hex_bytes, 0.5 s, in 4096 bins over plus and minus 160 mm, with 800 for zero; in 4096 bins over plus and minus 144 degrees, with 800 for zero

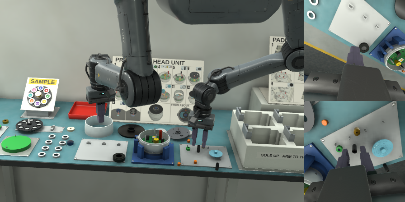R 217 732 1291, 1 100 0, 96 -1 -29, 28. L -161 623 1252, 0 100 0, 93 0 36, 0. Base. Camera 780, 2 40 92, 100 -4 0

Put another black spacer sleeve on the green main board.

806808856800800800E78800800800800800800FF6800800800
